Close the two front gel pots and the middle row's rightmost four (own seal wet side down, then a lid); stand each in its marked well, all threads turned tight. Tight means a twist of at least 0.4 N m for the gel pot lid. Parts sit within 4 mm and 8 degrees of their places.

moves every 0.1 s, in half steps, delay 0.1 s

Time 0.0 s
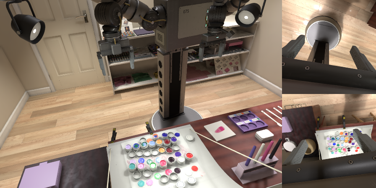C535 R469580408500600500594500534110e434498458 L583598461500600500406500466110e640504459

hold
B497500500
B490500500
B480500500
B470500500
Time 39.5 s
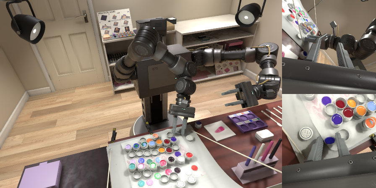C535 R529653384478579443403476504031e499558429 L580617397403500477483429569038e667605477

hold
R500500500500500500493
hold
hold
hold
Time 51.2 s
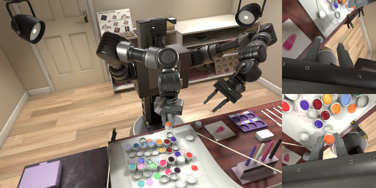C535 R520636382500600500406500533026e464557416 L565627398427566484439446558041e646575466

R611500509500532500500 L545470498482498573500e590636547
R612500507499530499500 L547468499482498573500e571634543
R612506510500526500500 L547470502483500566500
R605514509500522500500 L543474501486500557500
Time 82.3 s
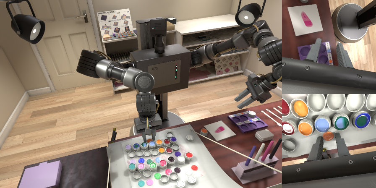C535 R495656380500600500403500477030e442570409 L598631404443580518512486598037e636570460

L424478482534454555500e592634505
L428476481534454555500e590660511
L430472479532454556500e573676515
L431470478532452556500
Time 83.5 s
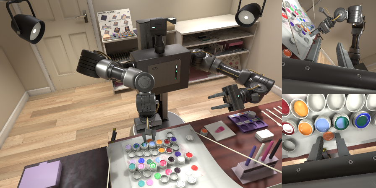C535 R495656380500600500403500477030e442570408 L564618394403500477484429569037e658644464

hold
R501504499500500500493
hold
hold
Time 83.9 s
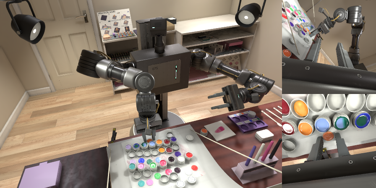C535 R495656380500600500403500477026e442570408 L564618394403500477484429569037e658644465

hold
hold
hold
R499504501
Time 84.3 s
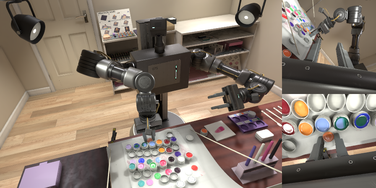C535 R495656380500600500403500477026e442570408 L564618394403500477484429569037e658644465

R499502504
R499500504
R497496503
R499490501
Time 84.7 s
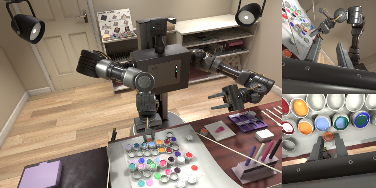C535 R495656380500600500403500477026e442569409 L564618394403500477484429569037e658644465

R500484500
R500472500
R500462500
R500450500
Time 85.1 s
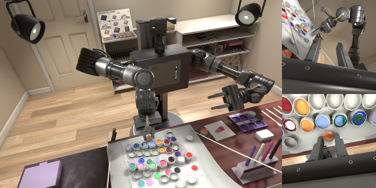C535 R495652380500600500403500477026e442568410 L564618394403500477484429569037e658644465

R504444501501500499500
R522440506508504488500
R543442512519510476500e493490510
R560446517528518463500
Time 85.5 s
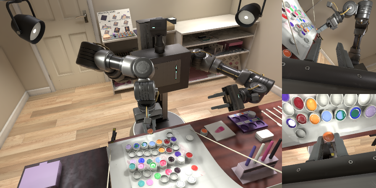C535 R498640381505600504402506479026e442563413 L564618394403500477484429569037e658644465

R575450519537522453500
R583456521541524446500
R587462520541526446500
R587466520541526446500
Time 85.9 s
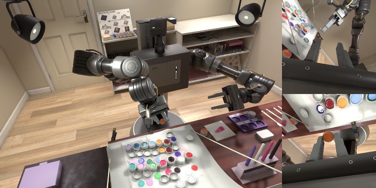C535 R513631385538589525408540499026e436569410 L564618394403500477484429569037e658644465

R590468520543526444500
R591470518543526444500
R589470516543526444500
R589470516543526444500
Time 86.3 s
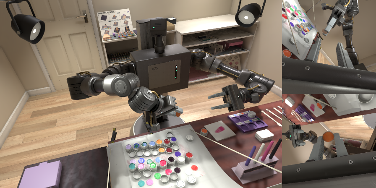C535 R531624389572560536431566529026e427591402 L564618394403500477484429569037e658644465

R587470514543526444500e489634479
R581474514540524447500
R573478512536522452500
R560486511525516466500
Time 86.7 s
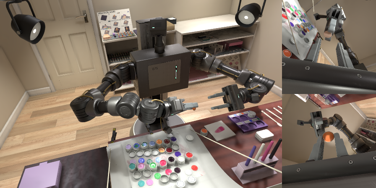C535 R548619392592520534463573558026e426616397 L564618394403500477484429569037e658644465

R543492509515508481500
R526496507
hold
hold
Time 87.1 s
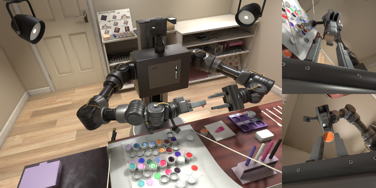C535 R556617394595505530475570567026e430628396 L564618394403500477484429569037e658644465

hold
hold
L477500495
L454500491
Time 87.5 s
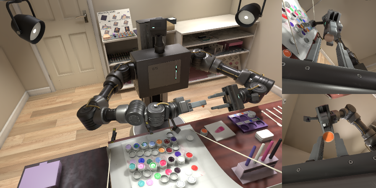C535 R556617393595505530475570567026e430628396 L563618394403500477484429569037e657644464

L449500491
L461498492
L481498497
hold
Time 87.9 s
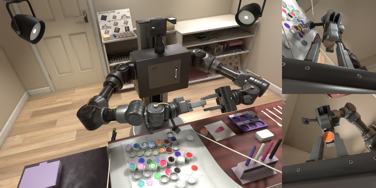C535 R556617393595505530475570567026e430628396 L555618392403500477484429569037e653645459

hold
L500500500500500500486
hold
hold
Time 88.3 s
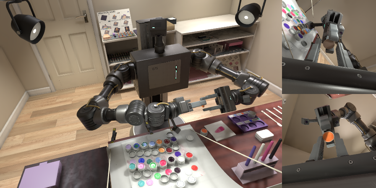C535 R556617393595505530475570567026e430628396 L555618392403500477484429569029e653645459

hold
hold
hold
R500498500500500500516
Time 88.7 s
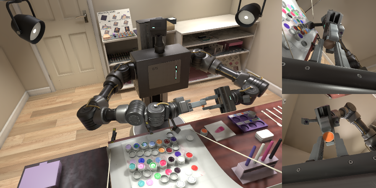C535 R556617393595505530475570567026e430628396 L555618392403500477484429569026e653645459

hold
hold
R500500500
R490500499
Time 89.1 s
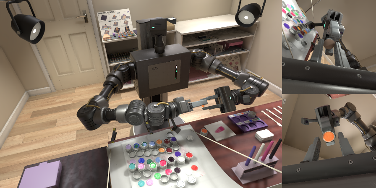C535 R556617393595505530475570567042e430628396 L555618392403500477484429569026e653645459

R473500494
R451504488 L509502502501500490500
R435508482 L527508506506500473500
R424518477501506514500 L538518505510500453500
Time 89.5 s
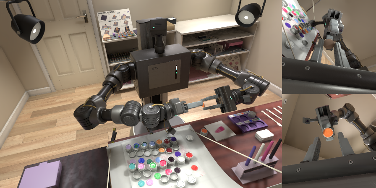C535 R549618392595505530475570567042e426628397 L556619392403504477481430568026e653644459

R415526472502514540500 L535530500515500436500
R405532468502520561491e441402530 L522536493516500426500
R401534467502522569500e459392527 L505538488519500423500
R396534465502524572500e476392527 L495540485517500421500e415342445
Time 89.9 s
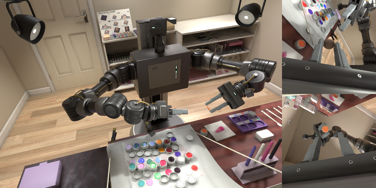C535 R532623386592533520463561570035e414619403 L562625392414547480451438561026e654621456

R396534465503524571500e495398523 L488538484517500421500e390334452
R394532466503524571500 L489534485517500421500e364328463
R392532467502524572500 L491532486519498420500e332336471
R391530468501524574500e542390516 L494532486517498418500e301356481
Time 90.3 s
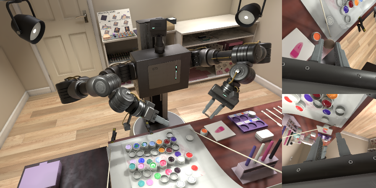C535 R510630378569572508452538579033e411599407 L560633389451587489425464555026e634589446

R392528470502524572500e555382523 L498532487516500420500e272390490
R390526470502524572500e569378528 L498532487514500434500e295434497
R390524470502524572500e586388527 L495534490507500463500e375482495
R401524472502520564500e583412521 L495532493502500486500
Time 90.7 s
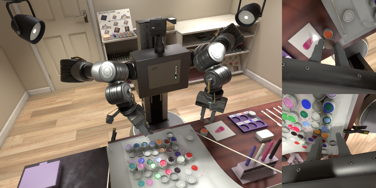C535 R485637372523597501454510588033e424572413 L559639386499600500415499552026e589566443

R420526476501516547500e563442517 L500522497
R443532483500508527500e533472508
R464538492e508498497 L494500500
R486532495499500504500
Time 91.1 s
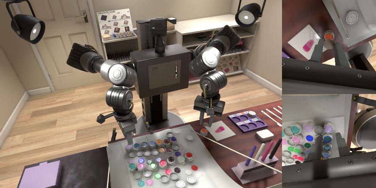C535 R473642368501600500460500592033e431565415 L559642386500600500415500552026e588568443

R497518497
hold
hold
hold
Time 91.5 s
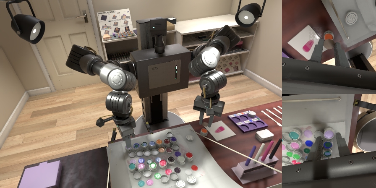C535 R472645368500600500460500592033e431566415 L559642386500600500415500552026e588567442

R501518501 L501518501
R503536500 L501536501500500503500
R503540500 L501542501
R500530500500500500490 L501536501
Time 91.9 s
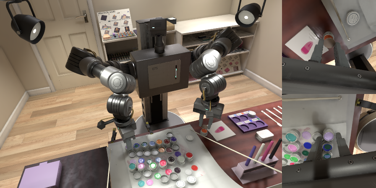C535 R472649368500600500460500592033e430568413 L559647386499600500415499552026e590569441

R500514503 L501524501
L501516501
L500510500501500501500
R500500500
